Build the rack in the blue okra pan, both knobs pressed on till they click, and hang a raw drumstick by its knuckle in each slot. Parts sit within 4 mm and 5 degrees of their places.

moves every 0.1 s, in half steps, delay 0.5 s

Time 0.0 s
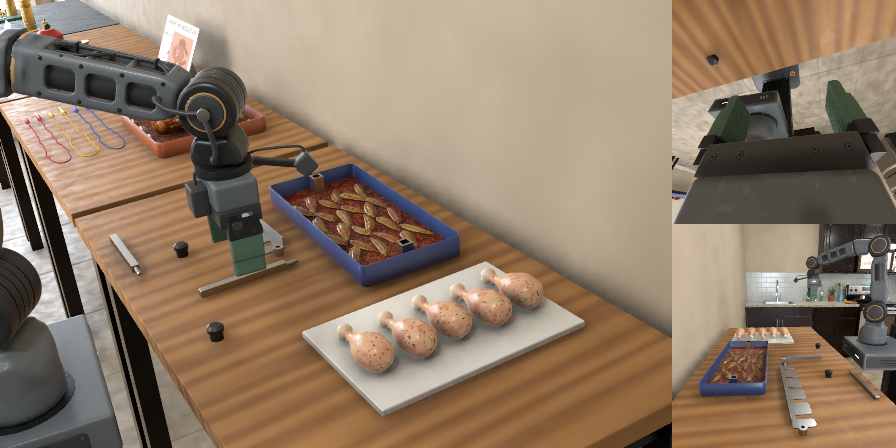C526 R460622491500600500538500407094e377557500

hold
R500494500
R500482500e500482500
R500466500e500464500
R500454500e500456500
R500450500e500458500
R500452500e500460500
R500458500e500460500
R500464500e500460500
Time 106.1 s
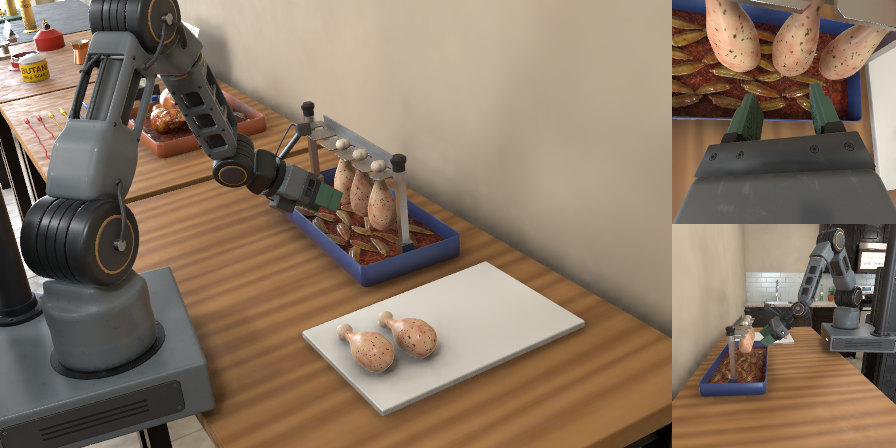C526 R486657602576560525553467422058e429556549

R520502442468482507500
R520502442468482507500
R520502442469480510500
R520502442469480510500
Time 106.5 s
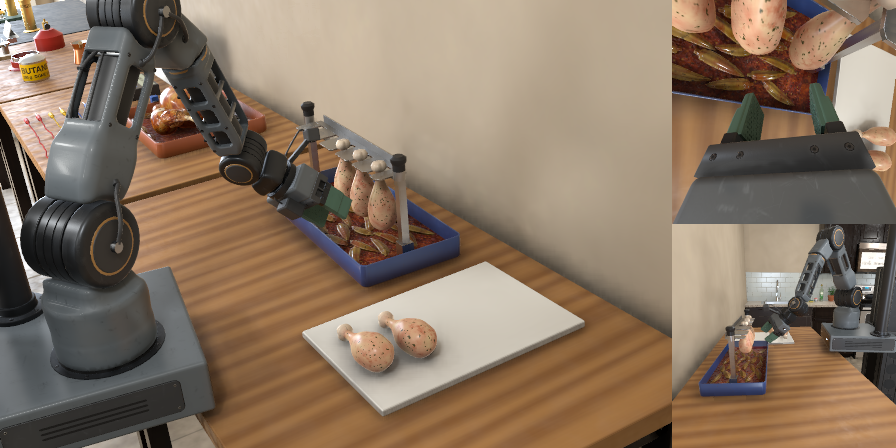C526 R489658589571568517562450439058e430553542

R521502440469480510500
R522502443471480511500
R521500445470482512500
R521502445470482512500
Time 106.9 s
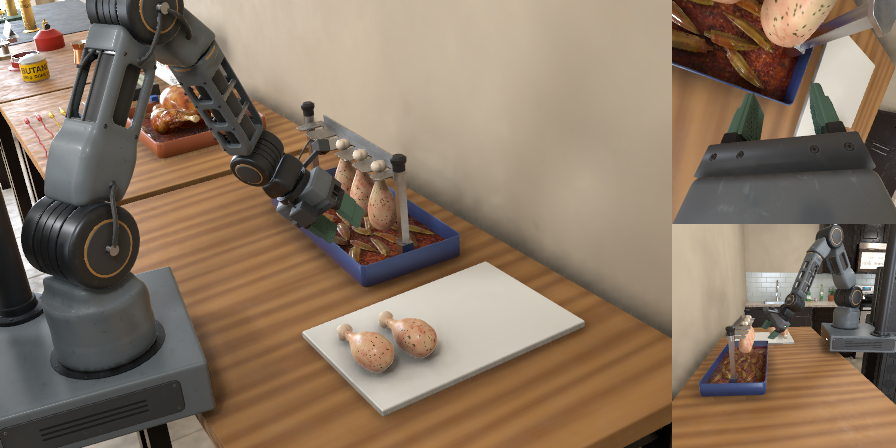C526 R493658577566575509572442462058e433550536

R519502444471480513500
R519502444470480515500
R519500444469482517500
R519502444469482517500
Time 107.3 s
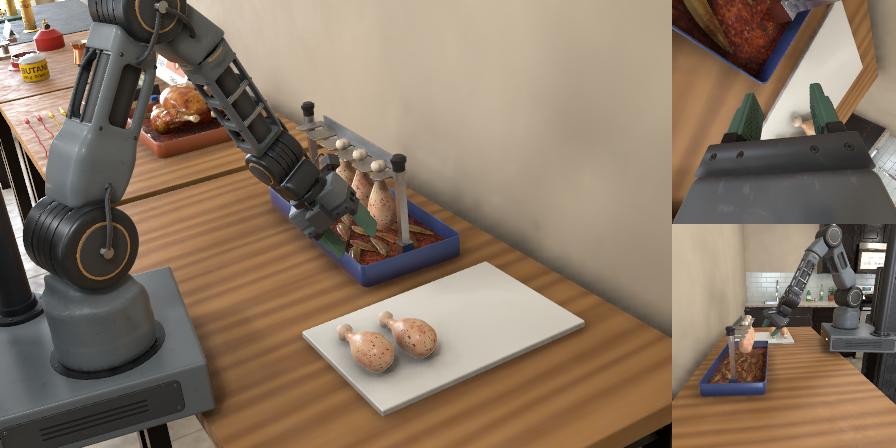C526 R498659564558581500580442487058e435548530

R518500446469484517500
R516500445471484518500
R518500446471484518500
R518500446468486518500
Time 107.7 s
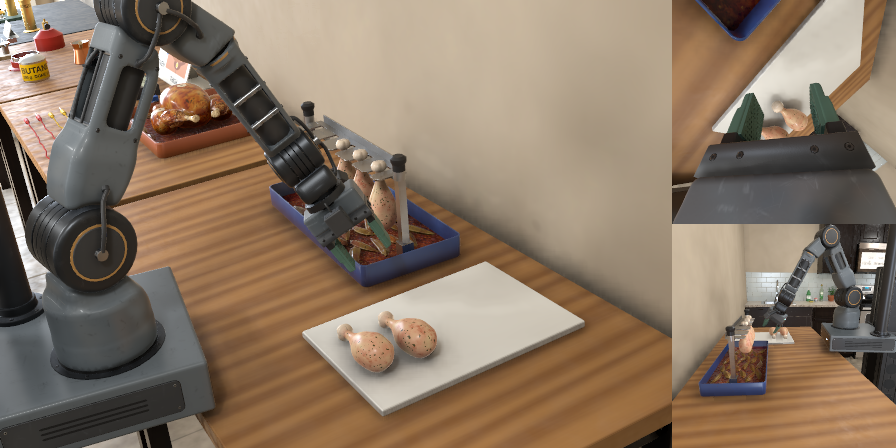C526 R502659551550586489586451510058e438548526

R517498447468488518500
R513498450471490518500
R512498449473490514500
R511498453480492511500
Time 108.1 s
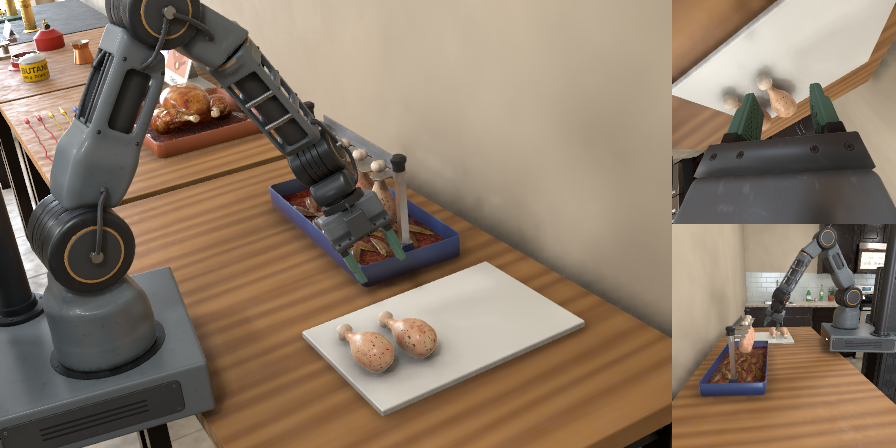C526 R506659539540588476590467530058e441549524

R512498460486496508500
R507500476492498505500
R502500492
hold
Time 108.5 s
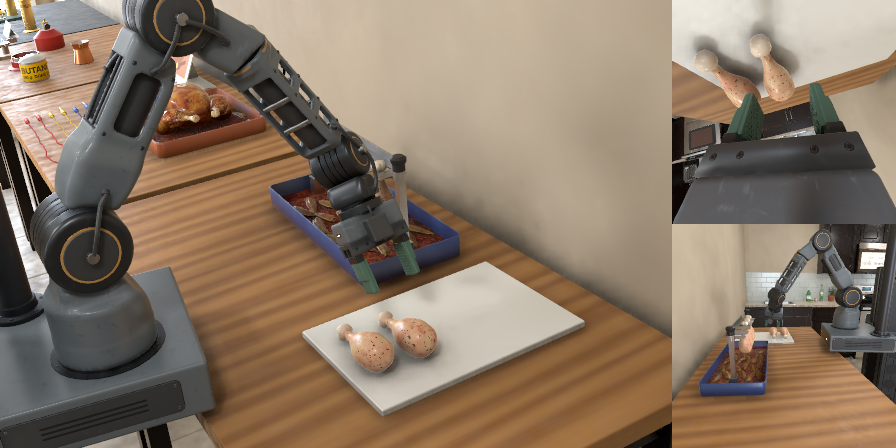C526 R509659528531586459589489544058e446551523

hold
hold
hold
hold
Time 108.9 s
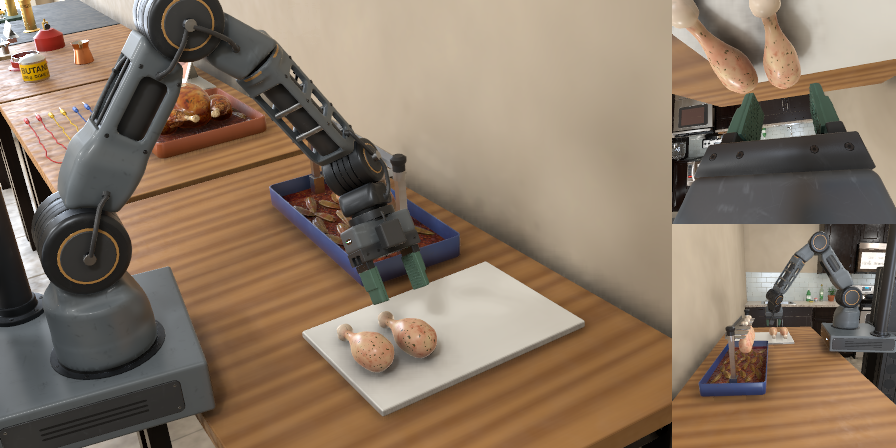C526 R511659519527583451588500548058e449553522

R508516486
R514536471500502500500
R521554464
R521562464
R512558475
R505546491
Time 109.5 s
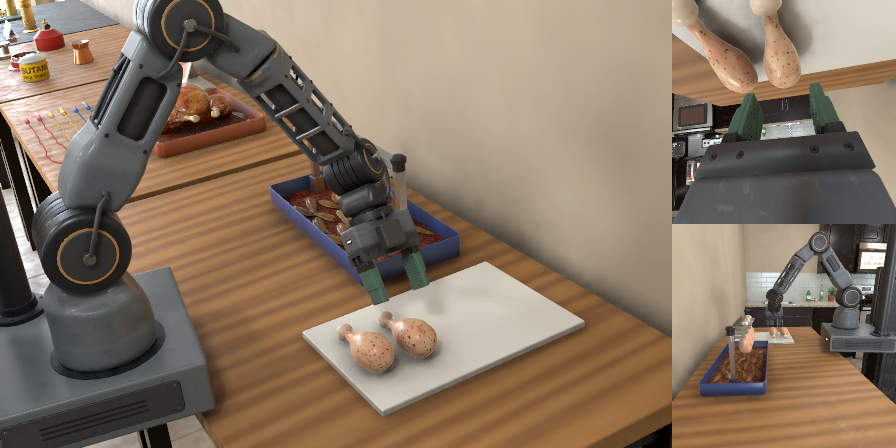C526 R512660518527583451588500548058e450553522

R500524500
hold
hold
R500500500500500500496
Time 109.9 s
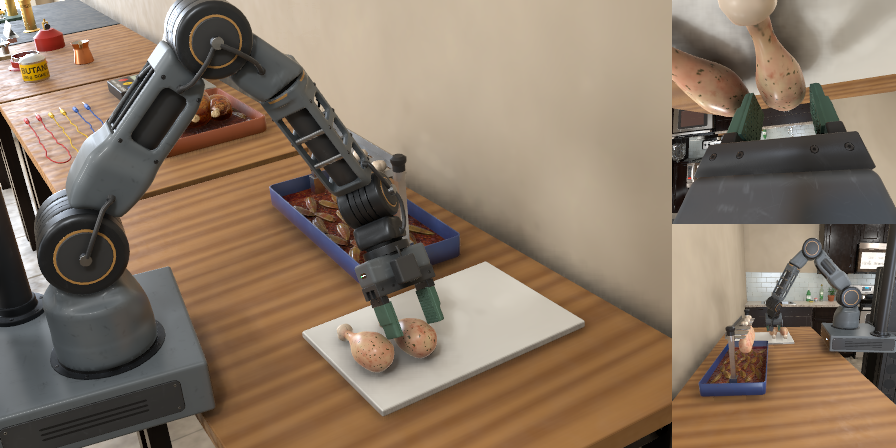C526 R516671512526583451588500547058e457558521

hold
hold
hold
R500500500500500500496
hold
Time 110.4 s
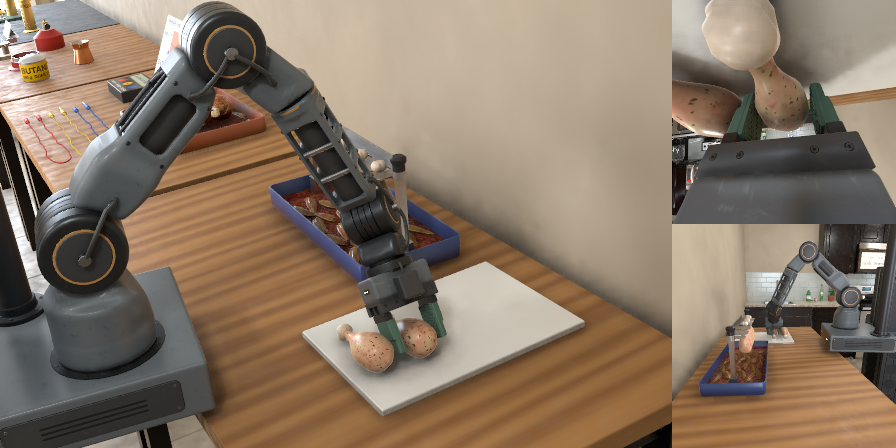C526 R516675511526583451588500547058e461562522

R498500499500500500496
hold
R500496500500500500496
R500474500
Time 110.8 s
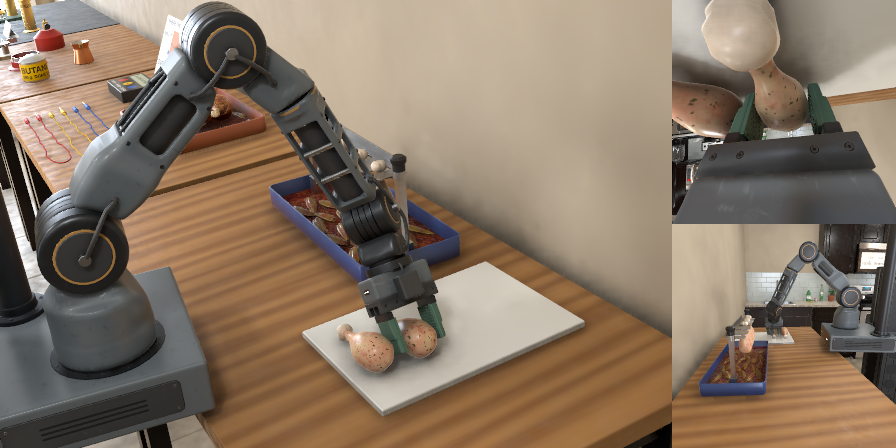C526 R516675511526583451588500547052e461562522

R499452502501502498506
R494442515511504493500
R490444529521506487500
R486458540526510483500
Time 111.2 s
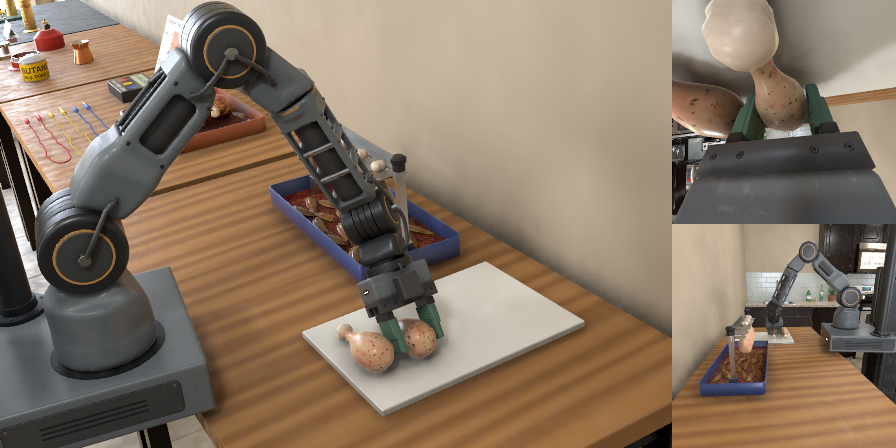C526 R516675511526583451588500547050e461562522

R482474547529512482500
R480486553529512482500
R478490557529512482500
R477492559530514481500
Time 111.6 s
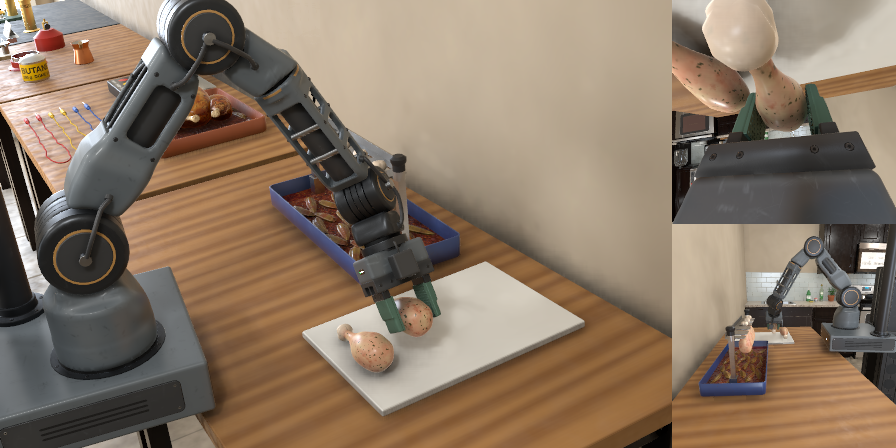C526 R515665514529584455589494545049e455557520

R476494560531514483500
R475494562530514485500
R477496563529516482500
R474498564529518482500
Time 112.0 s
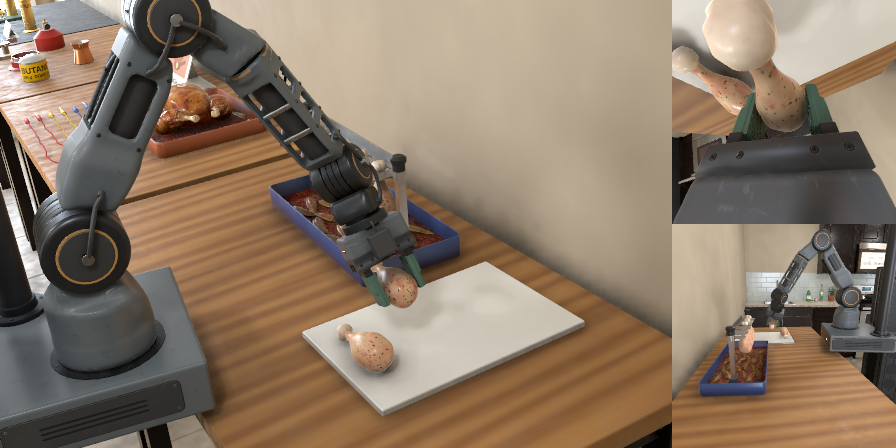C526 R511660524537588470590473534049e446550519

R473500565530518485500
R473498565529518487500
R472500567530520488500
R472500567530520488500
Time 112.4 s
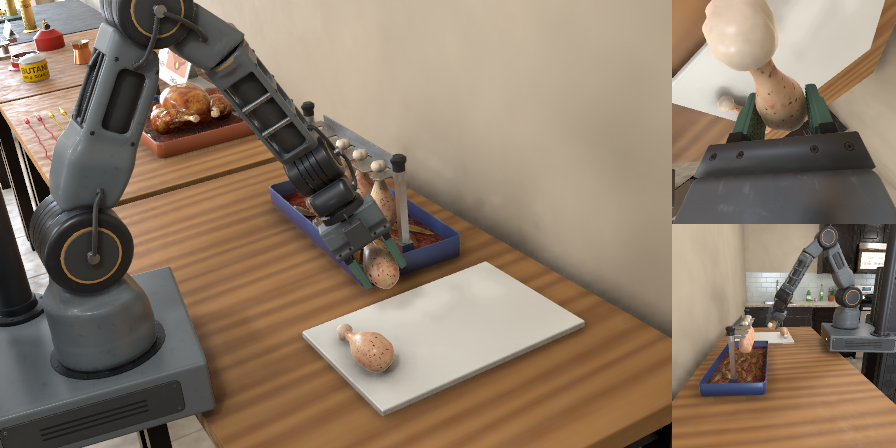C526 R506659538547587485588455516049e440547521

R472500567530520488500
R471500569532520489500
R470500571531520490500
R470502571531520490500
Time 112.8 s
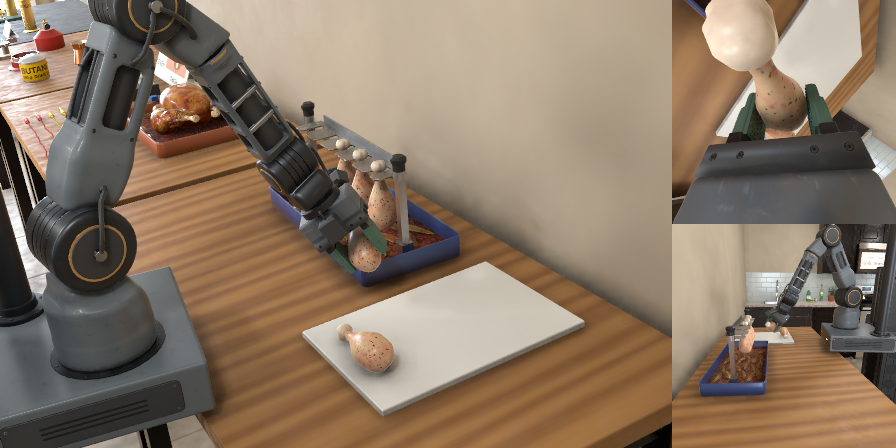C526 R500659552556583496582444494049e436547525

R470502571533520491500
R470502571534520494500
R470500571534518494500
R468502570534516494500
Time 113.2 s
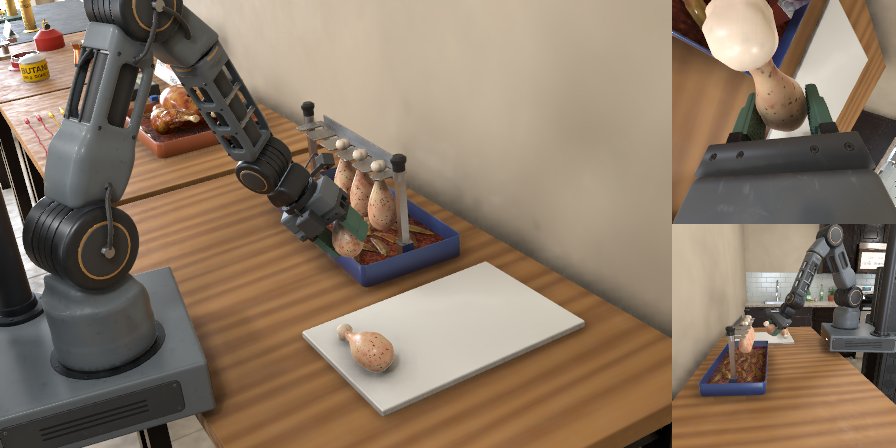C526 R494659567564577506574441469049e433548531

R467500571533516496500
R469500572533516496500
R469502572534514497500
R468500570535512495500
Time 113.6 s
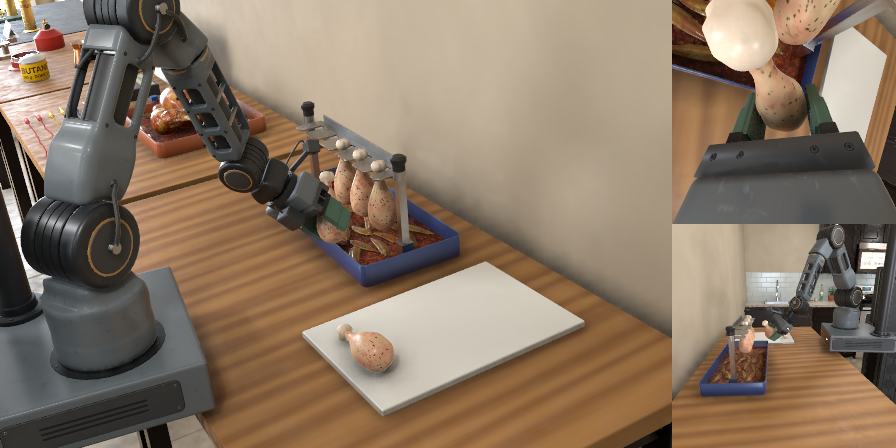C526 R488659583570570514564447444049e431551539

R469498568535512495500
R470498571537510496500
R470498571537508496500
R469498568535506495500
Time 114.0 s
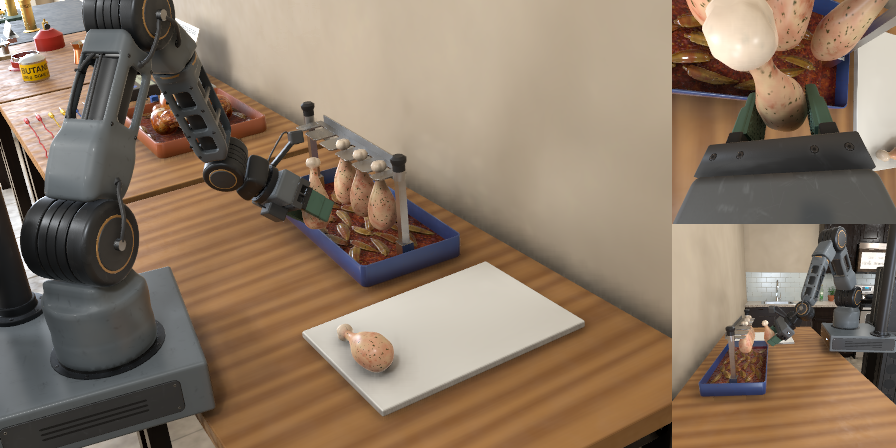C526 R481660599575563522554461425049e427555548

R470496563531506495500
R474496556523504497500
R481496544513500498500
R490498524505500499500
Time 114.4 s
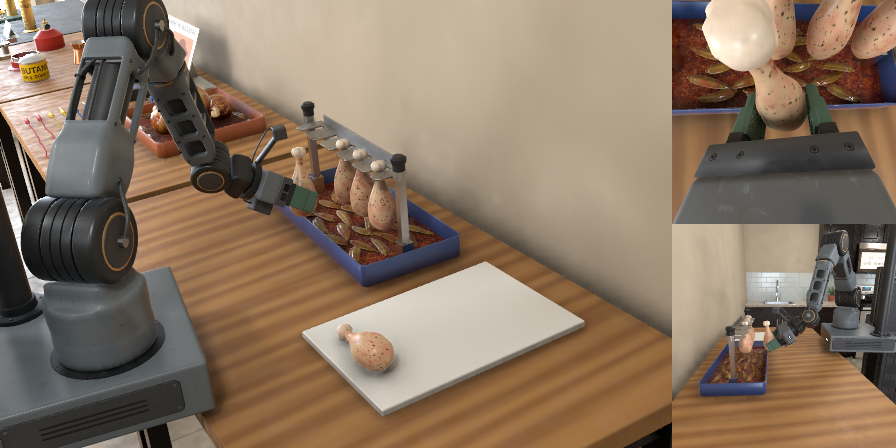C526 R474659615579553531546482413049e423560556

R496500507503500499500
hold
hold
hold
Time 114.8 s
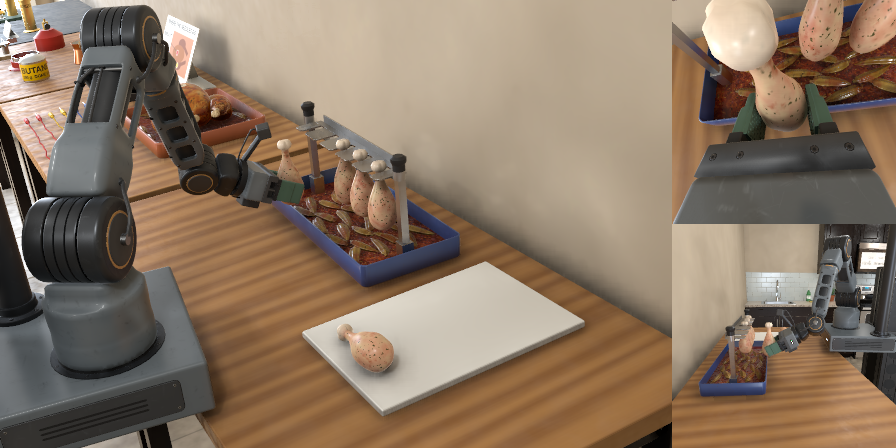C526 R468659628582544538543499410049e419567562

hold
hold
R522498510
R545498522
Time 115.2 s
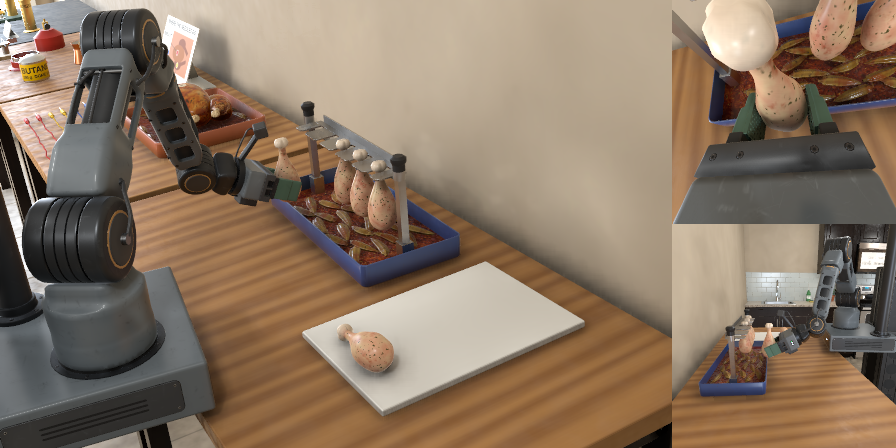C526 R468659630582542539543500410049e418568564

R564500529
R570498532
R560498528
R545498522
R533498515
R526500511
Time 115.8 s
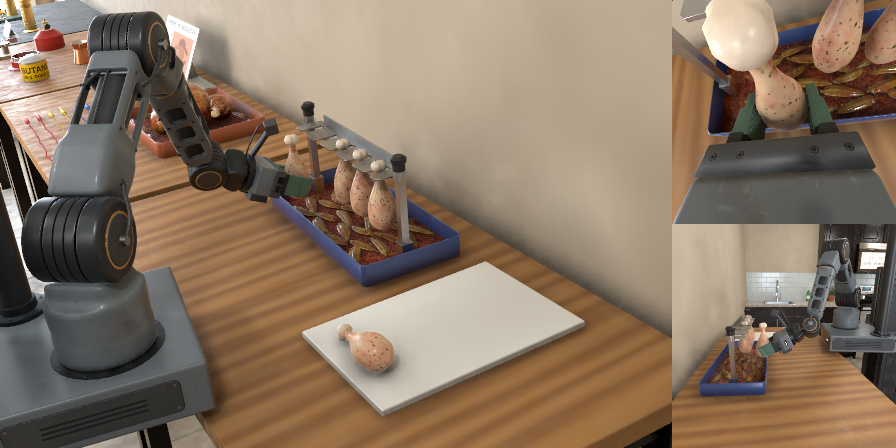C526 R474659633582543539543500410049e420569564

R517506507
R509512505
hold
R500502500
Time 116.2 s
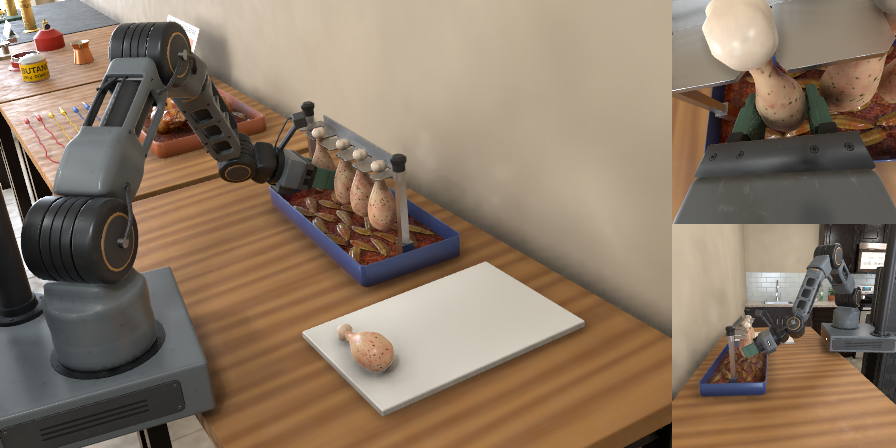C526 R486658639582543538543500410049e427574566

hold
hold
R500500500500500500510
R500500500500500500509
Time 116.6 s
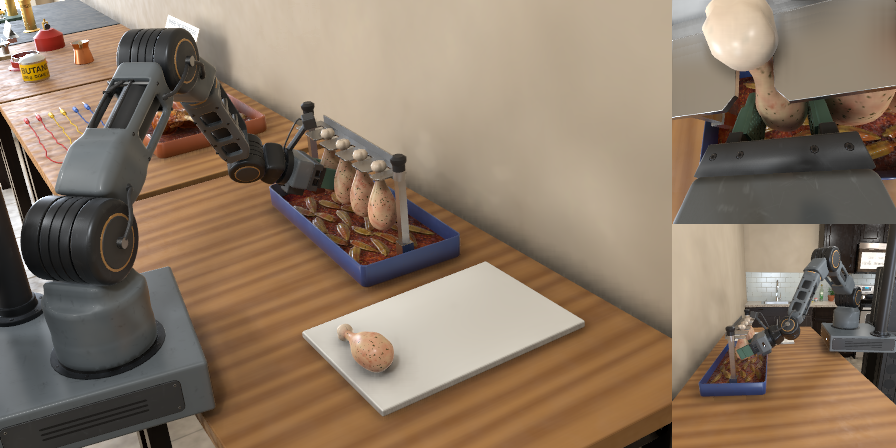C526 R489660640582543539543500410049e429577567

hold
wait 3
R495498497
R478492487
R458486477499498502500
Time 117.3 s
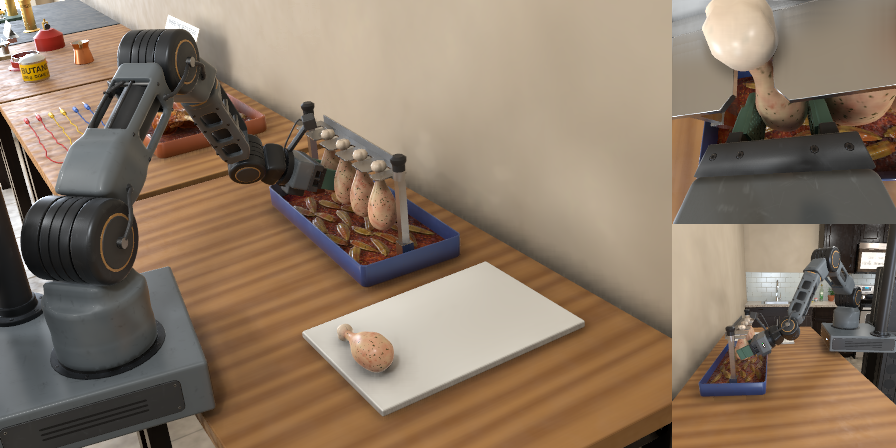C526 R489660640582542539543500410055e429577567

R450478463491494504500
R453474449480488507500
R469478442474484508500
R484488440471482511500
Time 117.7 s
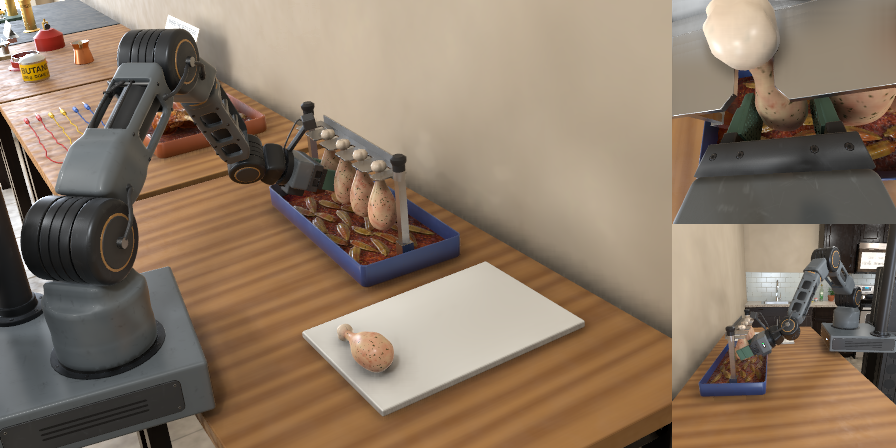C526 R488660640582543539543500410058e428575567

R497496438468482511500
R502498434468480511500
R504498430470480512500
R507500430470482512500
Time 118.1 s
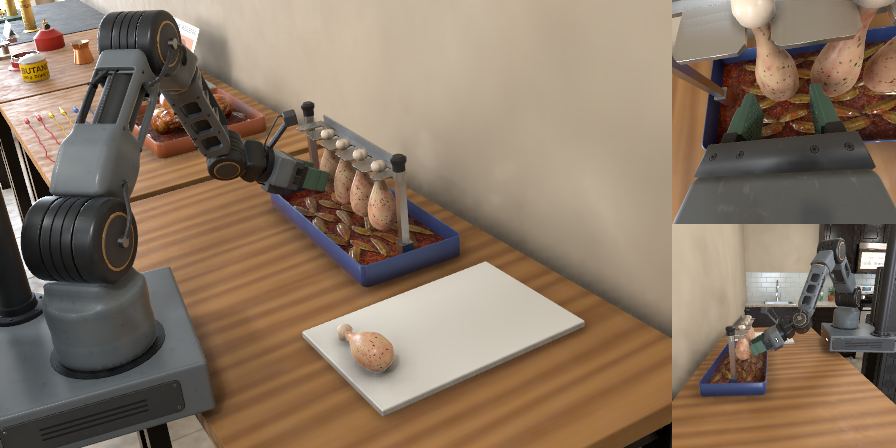C526 R479656632579548539547495412058e424567562

R509502429470482512500
R512504428468480511500
R512504428468480511500
R513506426468480511500
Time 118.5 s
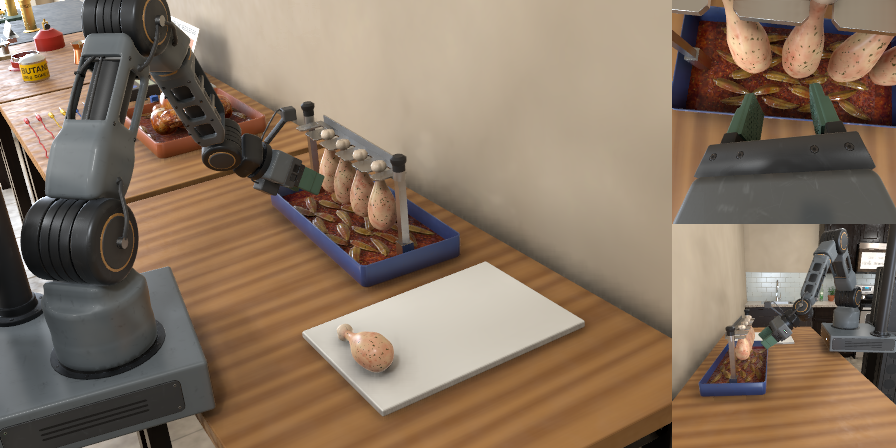C526 R477654619569562537560480423058e425557551

R514506425469480510500
R516506426469480510500
R516506426468482511500
R516506426468482511500
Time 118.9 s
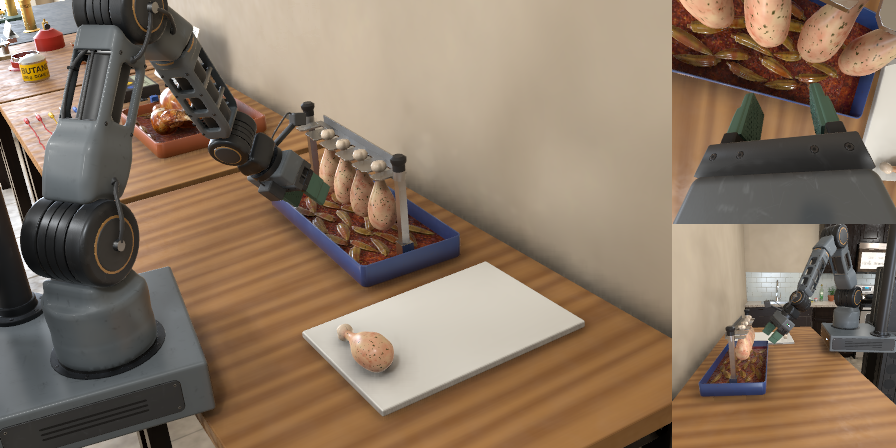C526 R478655603557576530573470438058e426551541

R514506425468480511500
R514504425468478511500
R517504424470480512500
R517506424468480511500
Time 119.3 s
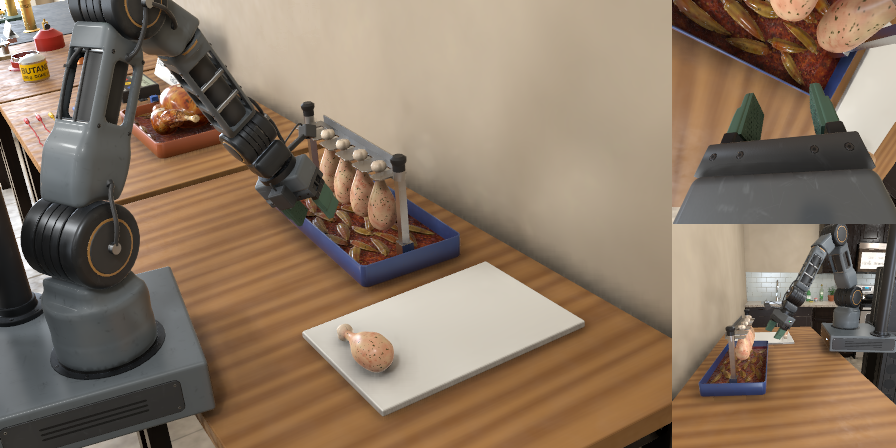C526 R481656587547586519583464458058e428547533

R518506422468480511500
R518504422468480511500
R517504424468480511500
R519504425468480511500
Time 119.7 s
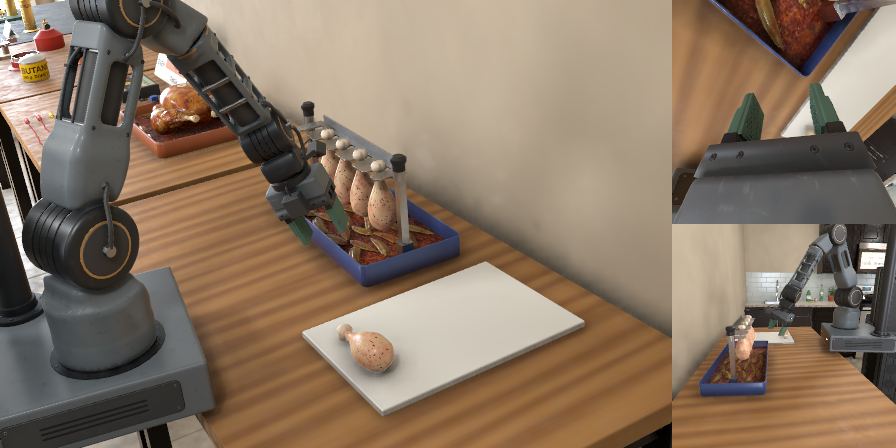C526 R484657570537593504591465479058e430546528

R519502425469480510500
R517502424469480510500
R517500424468480511500
R516500426468482511500
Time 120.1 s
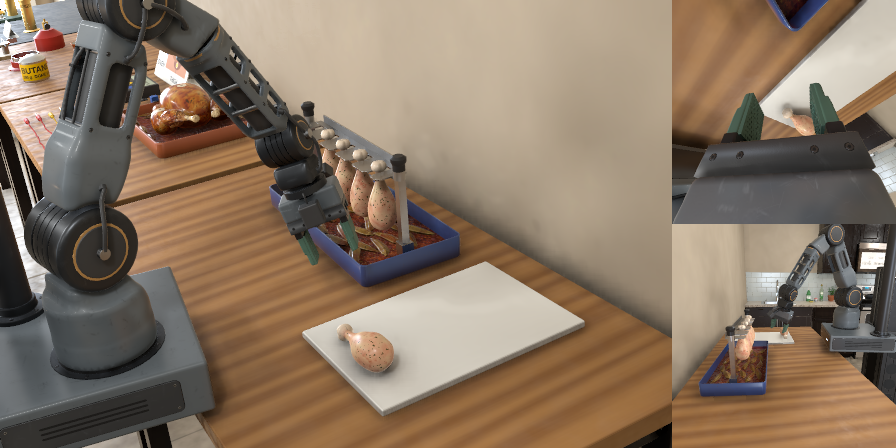C526 R488658553529595487596471501058e433546525

R516500426469482510500
R515500427472482509500
R513498438480486507500
R508498451489492503500
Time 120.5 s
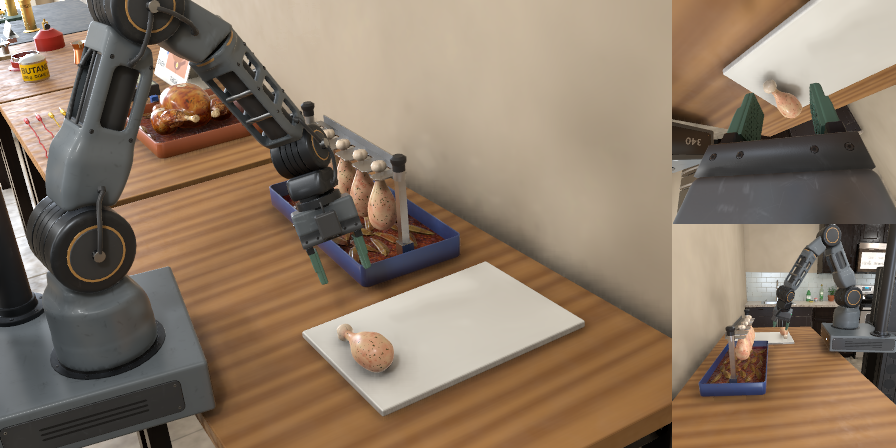C526 R492659537524592469596482521058e437547523

R505498473495496501500
hold
hold
hold
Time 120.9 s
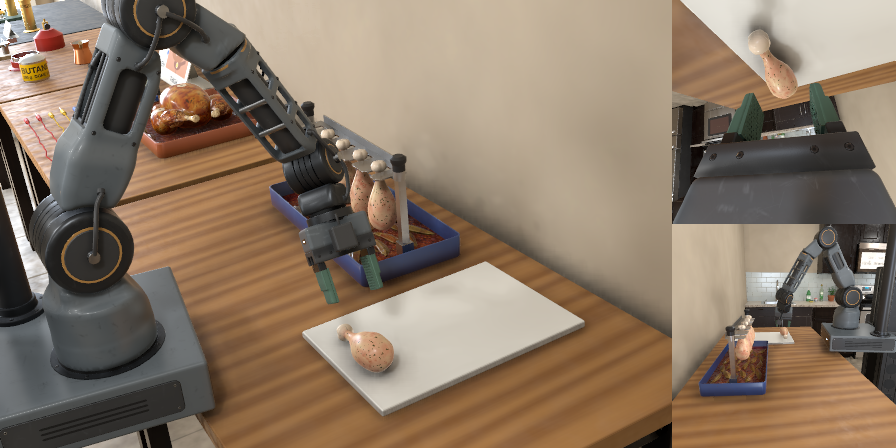C526 R495659520522585452593497537058e441548521

hold
hold
hold
R506516485500494500500
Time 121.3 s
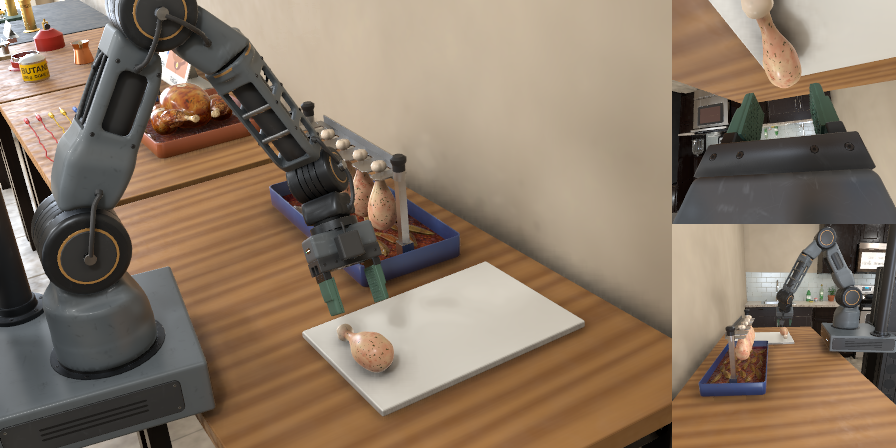C526 R496659514522583449591501540058e441548519

R512536468500488500500
R515554458500490500500
R518564462
R513558478501498498500
R505546491
R498524499
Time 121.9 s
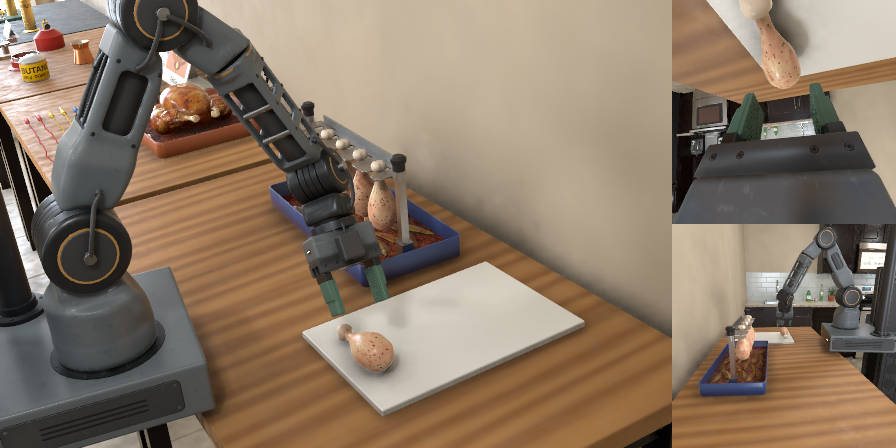C526 R496660513523583449591500542058e442548519

hold
R500500500
hold
R500500500500500500496
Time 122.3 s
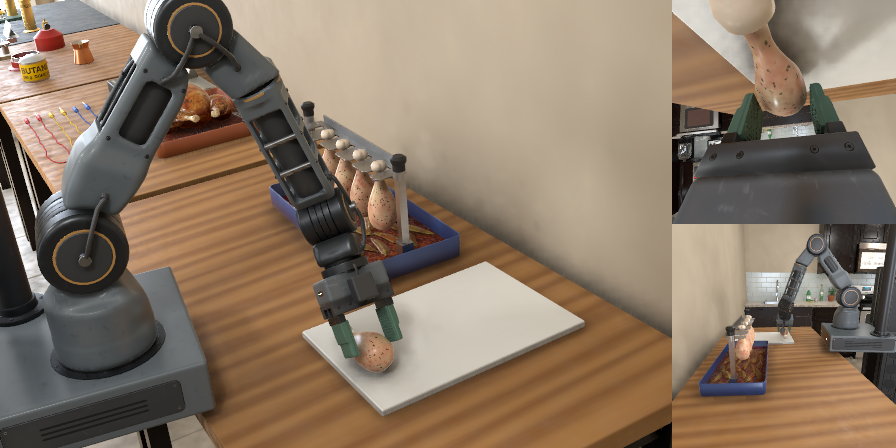C526 R500672505526583450589500546058e453554519

hold
hold
hold
R500500500500500500496
hold
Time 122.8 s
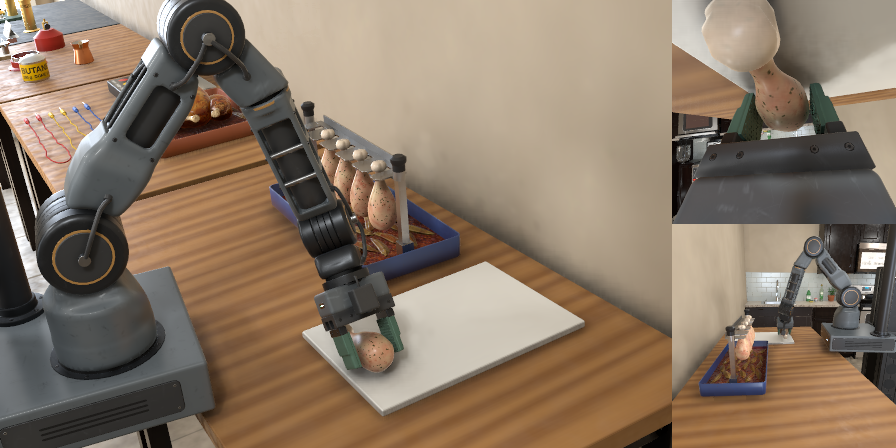C526 R500675505526583451589500546058e455556520

R500500500500500500496
hold
R500496500500500500496
R500476500
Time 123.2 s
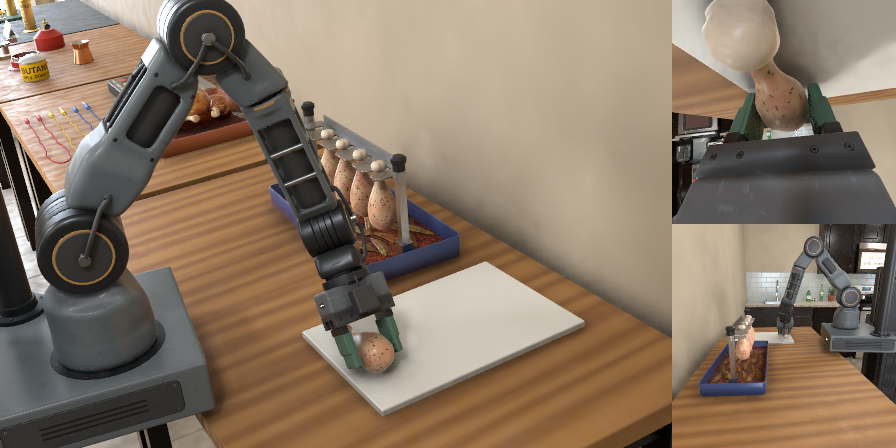C526 R500675505526583450589500546052e455556520

R498454503500500500506
R493442519508506498500
R489442538517512494500
R485456554526516492500
R481474563528520491500
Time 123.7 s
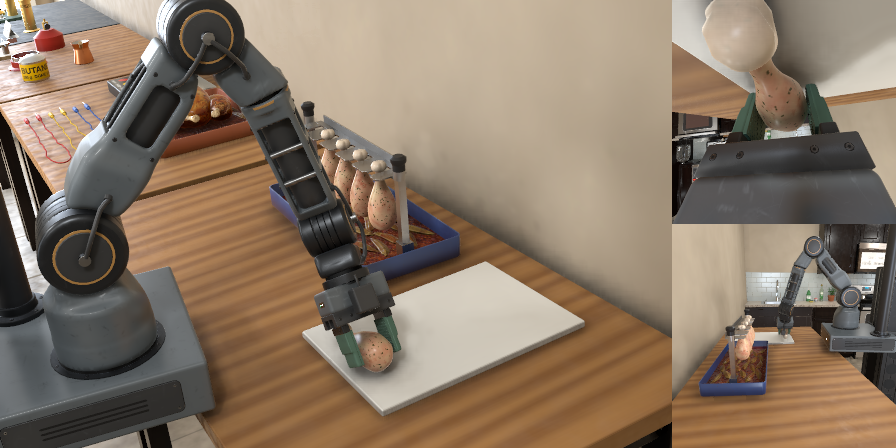C526 R500675505526583450589500546050e455556519

R480486569530520492500
R478492573531520490500
R477494575531520490500
R478496577531518490500
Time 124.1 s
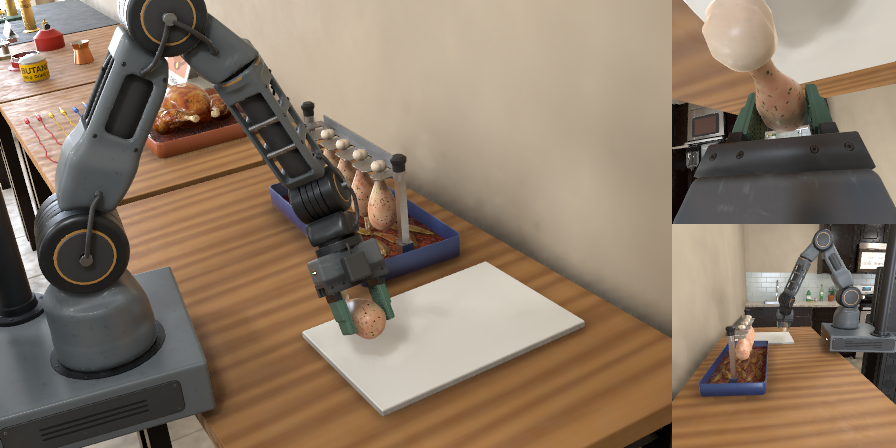C526 R498663511526586456591493541049e445549517

R477498579530518492500
R476500581530520492500
R476500584531520490500
R477500582529520489500
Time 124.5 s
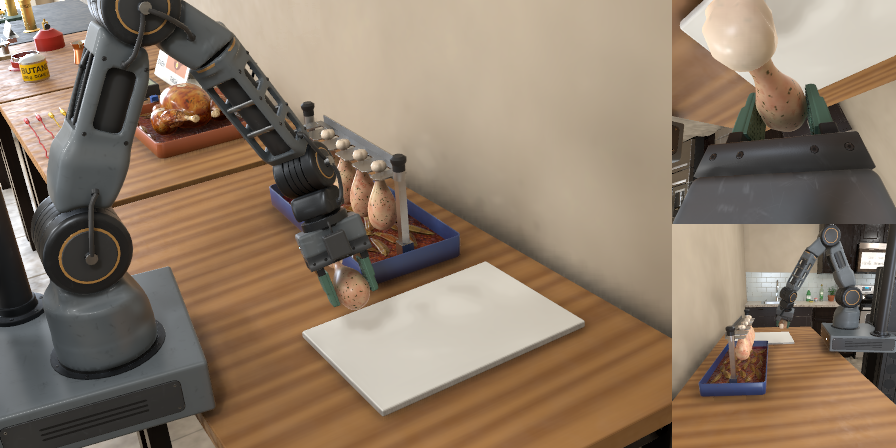C526 R493660526528592472595479524049e437545518

R476502581531520490500
R476502584531518490500
R476502584531518490500
R476502584531520490500
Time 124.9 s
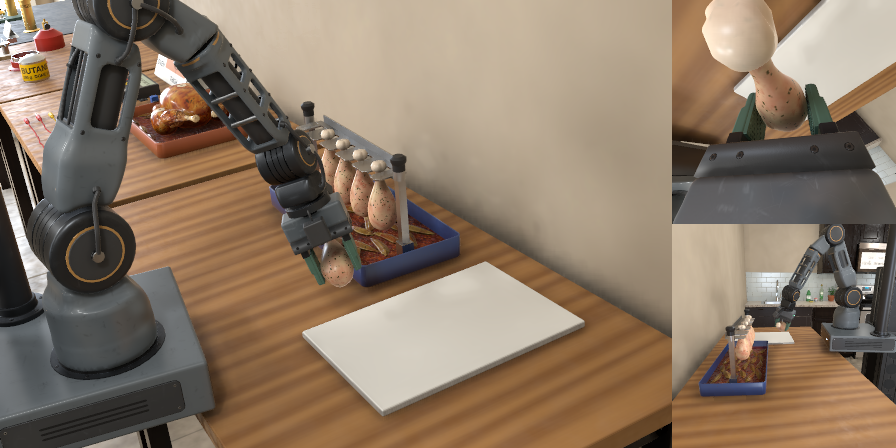C526 R488659543531594489595469504049e432544520

R476502584531520490500
R477502582528518491500
R476502584530518492500
R475500583531520490500
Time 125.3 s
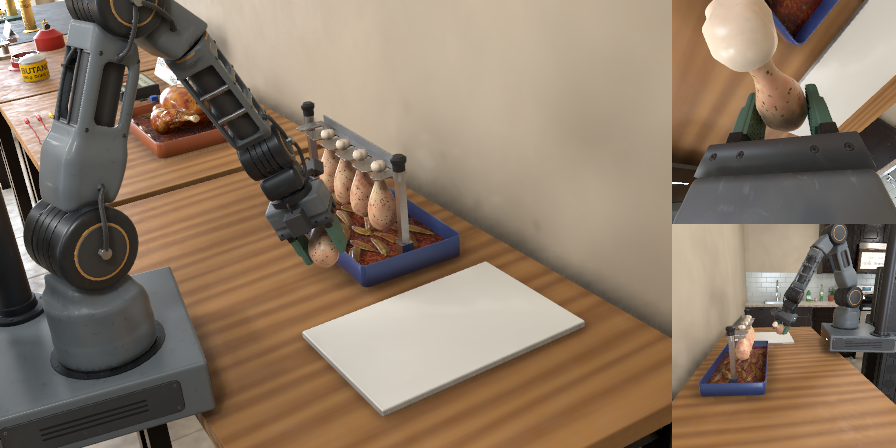C526 R484659561539592505591463483049e430544524

R476500581531520490500
R476500584531520490500
R477500582531520490500
R477500582531520490500
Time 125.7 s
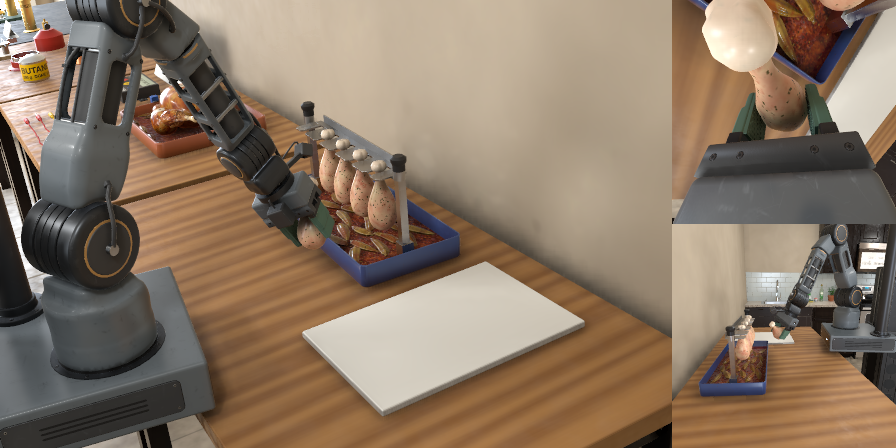C526 R479660579547586518584462461049e428546531

R477498579531520490500
R477498579531520490500
R477498579529518489500
R477498579528518491500
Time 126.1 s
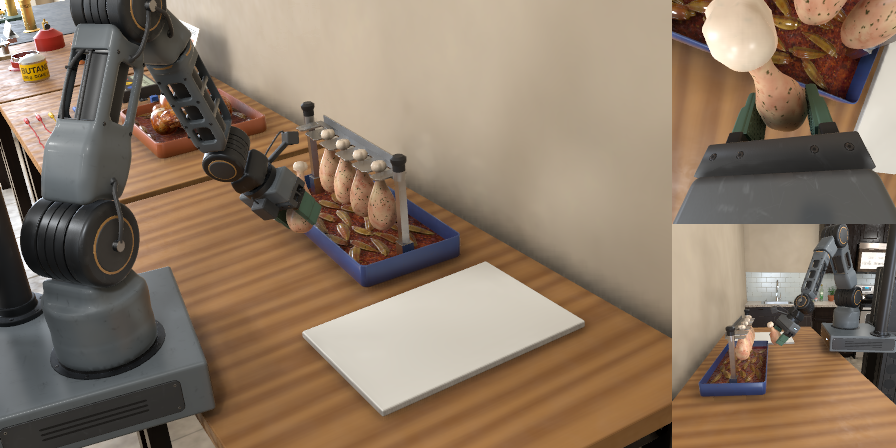C526 R474660598557577530574467441049e426550540

R478498577528518491500
R477496575529518489500
R477496575528518491500
R478496573526516492500
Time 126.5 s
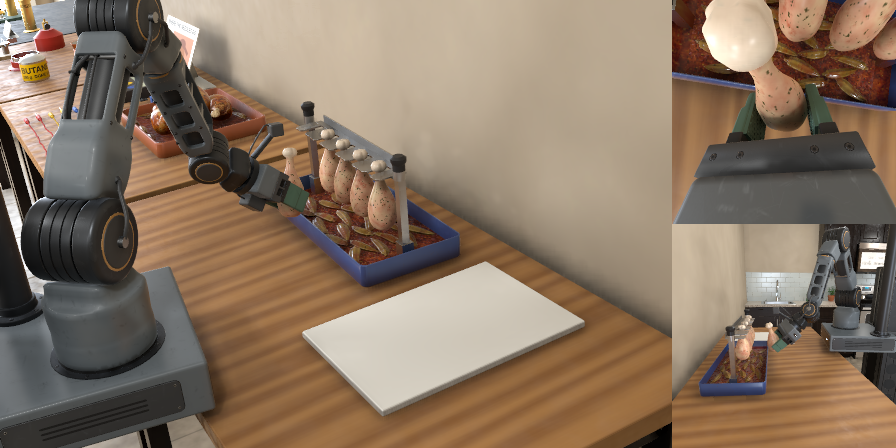C526 R469660616568564537562478425049e422557551

R481496561517512494500
R485496545511506497500
R492496525
R498498508
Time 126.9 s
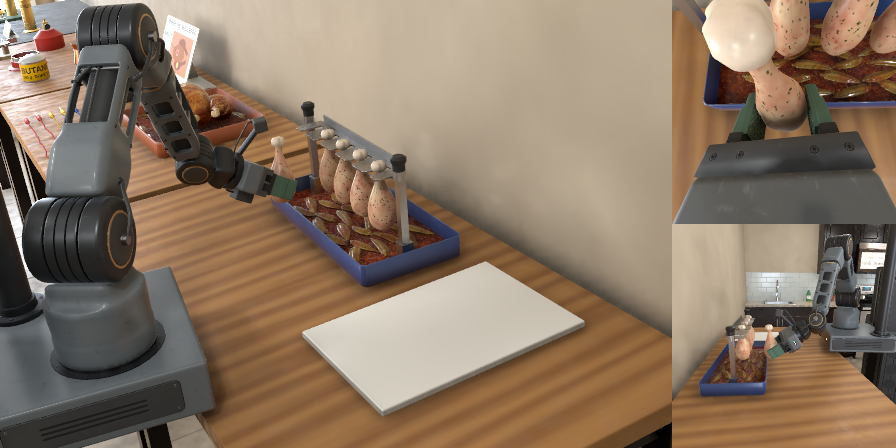C526 R463659635578549539548493412049e416568564

hold
hold
hold
hold
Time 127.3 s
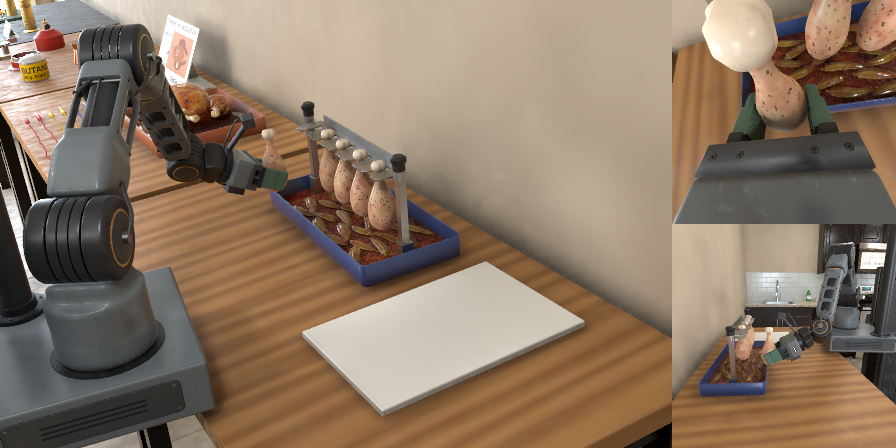C526 R460659645582543538542500409049e414575569

hold
R522498510
R545498522
R564500529
R571498533
R558498527
R543498521
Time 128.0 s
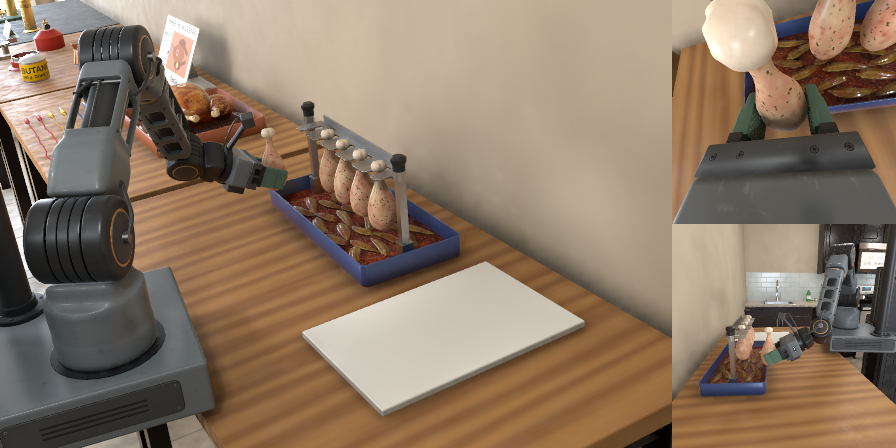C526 R461658645582543538542500409049e414575569

R532498517
R525502512
R517506507
R508512502
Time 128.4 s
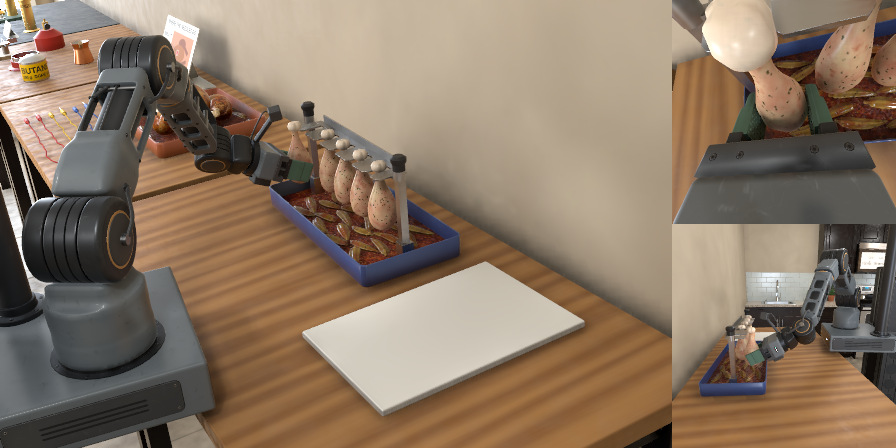C526 R475658652582543538542500409049e420580571

hold
R500502500
hold
hold
